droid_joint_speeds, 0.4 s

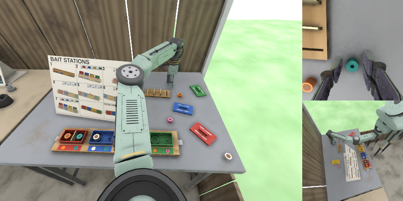R joints -5 100 96 55 -102 -90 53, 844 -252 32, 0 0 -100, 98 -21 0, 39. Torso joints 612. Base. Camera 235 -14 523, 69 -12 -72, -17 -98 0

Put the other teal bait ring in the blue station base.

[0.00, 0.00, 0.00, 0.00, 0.00, 0.00, 0.00, 0.84, 0.000, 0.000, 0.000, 0.000]
